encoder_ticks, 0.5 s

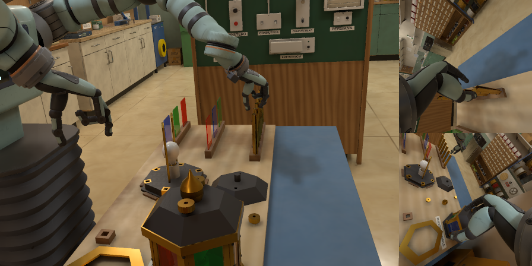R joints 122 97 -121 130 -99 41 -172, 410 -250 289, 0 0 -100, 80 60 0, 40, tips 13 3 104, 13 75 105, 5 37 62. L joints 106 40 -126 71 -117 67 -110, 627 258 179, -11 17 -98, -86 -52 0, 15, tips 13 -20 105, 13 -59 105, 5 -36 62. Torso joints 299. Base. Camera 731 -760 491, -24 91 -35, 97 22 -8
3437,3149,669,3529,920,2512,88,40,13,3,104,13,75,105,5,37,62,3256,2498,610,2861,721,2806,798,15,13,-20,105,13,-59,105,5,-36,62,299,0,0,2048

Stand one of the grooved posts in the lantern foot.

3437,3149,669,3529,920,2512,88,40,13,3,105,13,75,105,5,37,62,3226,2482,608,2844,707,2789,823,15,13,-20,104,13,-59,105,5,-36,62,299,0,0,2048
